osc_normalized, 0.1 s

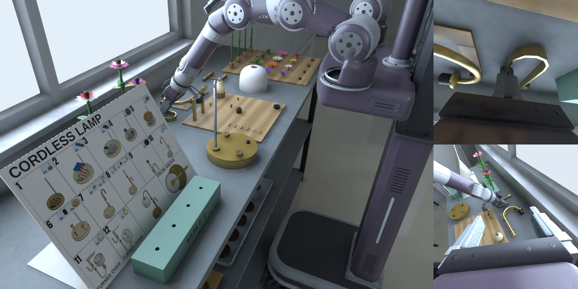R 606 -146 1122, 30 82 -49, 94 -34 -1, 94. L 682 149 820, 55 2 -84, -2 100 1, 2. Base. Camera -8 1106 1421, 37 -75 -55, -90 -44 0

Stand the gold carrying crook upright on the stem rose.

[0.000, 0.000, 0.000, 0.000, 0.000, 0.000, -1.00, -0.002, -0.001, 0.067, 0.000, 0.000, 0.000, 1.00, 0.000, 0.000, 0.000]
